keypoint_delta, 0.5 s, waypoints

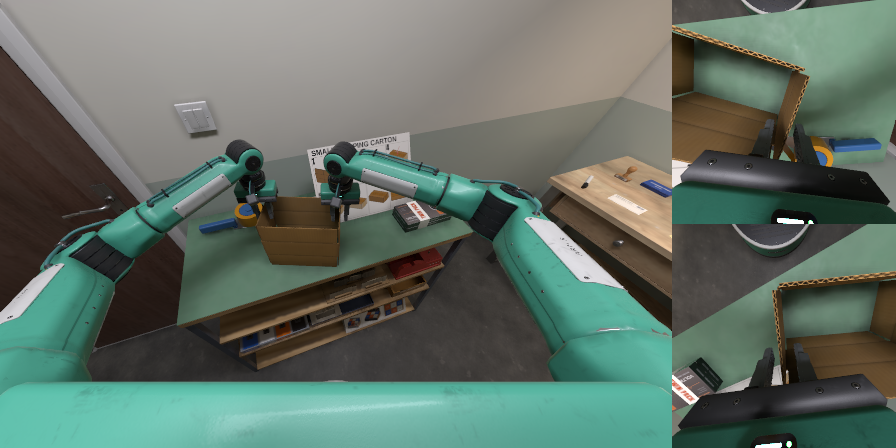R 11 523 497, -1 100 0, -100 -1 -4, 30. L -229 520 503, 1 100 0, -100 1 -7, 29. Base. Head 0 48. Camera 689, 0 75 66, 100 0 0

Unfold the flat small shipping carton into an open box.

R508436491561501478443495568 L489438490448507469552492586 B500500500 E502499
